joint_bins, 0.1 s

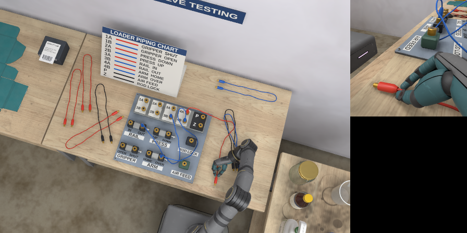R joints 26 48 20 83 16 96 -89, 379 2 7, -69 -4 -72, -5 100 0, 0, tips 13 32 105, 14 48 105, 5 37 62. Torso joints 495. Base. Camera 30 143 1957, 28 7 -96, 29 -96 2

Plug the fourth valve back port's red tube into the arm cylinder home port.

128 128 128 128 128 128 128 0 128 130 128 128 127 128 128 128 128 128 128 128 128
